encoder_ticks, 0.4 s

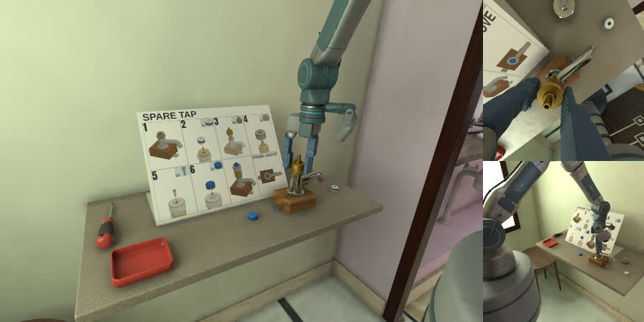R joints 15 43 102 1 35 -137, 565 -143 121, -1 1 -100, -86 -51 0, 41. Torso joints 262. Base. Camera 98 324 381, 82 -46 -36, -48 -88 2
2222,2539,3210,2063,2447,491,41,262,0,0,2048

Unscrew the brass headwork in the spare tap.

2223,2540,3209,2055,2444,423,31,262,0,0,2048
